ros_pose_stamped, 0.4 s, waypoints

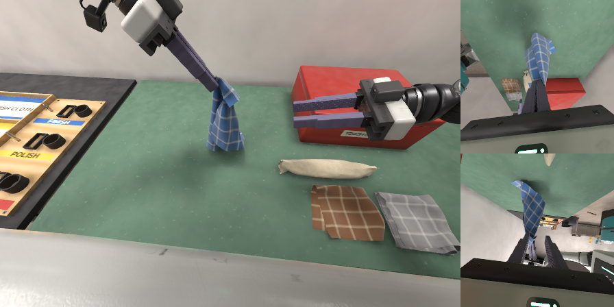R 436 -117 1028, 11 95 -29, -99 12 -1, 42. L 473 83 1068, 10 -55 -83, 98 19 0, 3. Base. Head 6 54. Camera 142 7 1269, 58 6 -81, 10 -99 0
right_pose: {position: {x: 0.4365, y: -0.1169, z: 1.0284}, orientation: {x: -0.536, y: 0.598, z: 0.393, w: 0.447}}
right_gripper: {position: 0.0416}
left_pose: {position: {x: 0.4726, y: 0.0834, z: 1.0684}, orientation: {x: 0.609, y: 0.736, z: -0.190, w: 0.226}}
left_gripper: {position: 0.0027}
base: {forward: 0.0000, left: 0.0000, turn_left: 0.000}
head: {pan: 0.101, tilt: 0.949}

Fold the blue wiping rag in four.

right_pose: {position: {x: 0.4396, y: -0.0992, z: 1.0393}, orientation: {x: -0.511, y: 0.601, z: 0.396, w: 0.470}}
right_gripper: {position: 0.0386}
left_pose: {position: {x: 0.4719, y: 0.0855, z: 1.0666}, orientation: {x: 0.556, y: 0.736, z: -0.238, w: 0.305}}
left_gripper: {position: 0.0050}
